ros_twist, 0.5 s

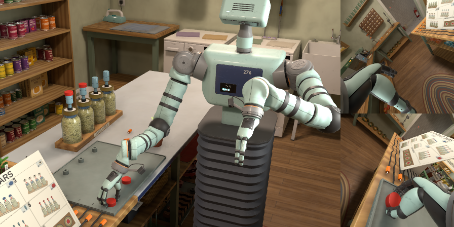R 541 -353 22, 0 0 -100, 88 -47 0, 35, tips 13 15 105, 18 63 106, 3 63 105. L 555 109 322, 0 0 -100, -100 0 0, 81, tips 13 10 103, 18 -89 104, 3 -90 105. Base. Camera 1640 263 901, -87 -31 -39, -34 94 2

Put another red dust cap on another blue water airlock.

right_twist: {linear: {x: -0.069, y: -0.044, z: 0.084}, angular: {x: -0.01, y: -0.02, z: -0.20}}
right_gripper: {position: 0.018}
right_thumb: {thumb_x: 0.002, thumb_y: 0.017, thumb_z: -0.002}
right_index: {index_x: -0.001, index_y: -0.011, index_z: -0.002}
right_middle: {middle_x: -0.002, middle_y: -0.010, middle_z: -0.001}
left_twist: {linear: {x: 0.000, y: 0.000, z: 0.000}, angular: {x: 0.00, y: 0.00, z: 0.00}}
left_gripper: {position: 0.081}
left_thumb: {thumb_x: 0.000, thumb_y: 0.000, thumb_z: 0.000}
left_index: {index_x: 0.000, index_y: 0.000, index_z: 0.000}
left_middle: {middle_x: 0.000, middle_y: 0.000, middle_z: 0.000}
cmd_vel: {linear: {x: 0.000, y: 0.000}, angular: {z: 0.000}}
